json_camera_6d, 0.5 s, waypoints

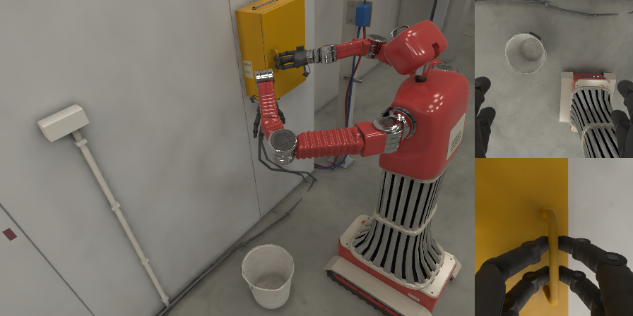R 186 -450 1528, -87 -2 50, -40 61 -68, 3, tips 18 -9 148, 18 10 148, -18 8 147, -18 -8 147. L 141 -131 1442, 14 78 61, 70 -52 49, 126, tips 18 74 147, 18 -74 147, -18 -74 147, -18 74 147. Camera 1805, -14 -78 -61
{"right": {"position": [0.186, -0.450, 1.528], "rotation": [0.294, 0.791, 0.537, -0.405, 0.611, -0.680], "gripper": 0.003, "thumb": [0.018, -0.009, 0.148], "index": [0.018, 0.010, 0.148], "middle": [-0.018, 0.008, 0.147], "ring": [-0.018, -0.008, 0.147]}, "left": {"position": [0.141, -0.131, 1.442], "rotation": [-0.701, -0.354, 0.619, 0.699, -0.517, 0.495], "gripper": 0.126, "thumb": [0.018, 0.074, 0.147], "index": [0.018, -0.074, 0.147], "middle": [-0.018, -0.074, 0.147], "ring": [-0.018, 0.074, 0.147]}}

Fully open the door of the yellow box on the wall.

{"right": {"position": [0.262, -0.433, 1.488], "rotation": [0.310, 0.755, 0.578, -0.078, 0.626, -0.776], "gripper": 0.000, "thumb": [0.018, 0.023, 0.126], "index": [0.018, -0.033, 0.116], "middle": [-0.018, -0.034, 0.115], "ring": [-0.018, 0.035, 0.115]}, "left": {"position": [0.142, -0.131, 1.442], "rotation": [-0.701, -0.356, 0.618, 0.699, -0.516, 0.495], "gripper": 0.126, "thumb": [0.018, 0.074, 0.147], "index": [0.018, -0.074, 0.147], "middle": [-0.018, -0.074, 0.147], "ring": [-0.018, 0.074, 0.147]}}
